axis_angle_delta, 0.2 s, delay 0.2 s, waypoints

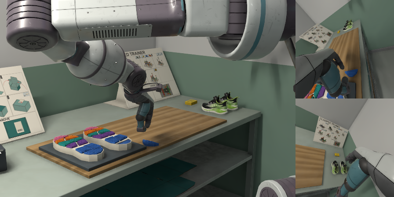R 651 -183 333, 0 0 -100, 100 0 0, 119, tips 21 -14 152, 30 130 154, 6 130 155. L 448 301 76, -1 1 -100, -85 53 1, 17, tips 24 -32 133, 26 -84 135, 8 -54 93. Base. Camera -872 719 539, 92 -30 -24, -31 -95 0

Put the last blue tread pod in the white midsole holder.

right position: 0.0 0.0 0.0
left position: 1.1 -1.6 -1.1; rotation: -0.04 -0.01 -1.00 21.6; gripper: 1.7; thumb: 0.0 -0.1 0.1; index: 0.0 0.1 0.0; middle: 0.0 0.0 0.0
base: 0.0 0.0 0.0
